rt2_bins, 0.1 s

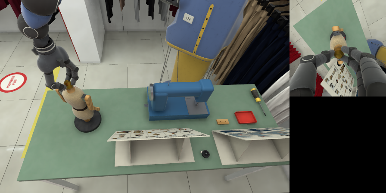R 902 -271 357, 0 -1 -100, -100 -7 0, 16, tips 0 -19 176, 15 19 177, -15 20 177. Base. Camera 1094 238 904, -49 -30 -82, -55 83 3

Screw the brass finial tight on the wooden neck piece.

0 128 128 128 128 128 91 253 128 128 128 128 128 128 128 128 128 128 128 128
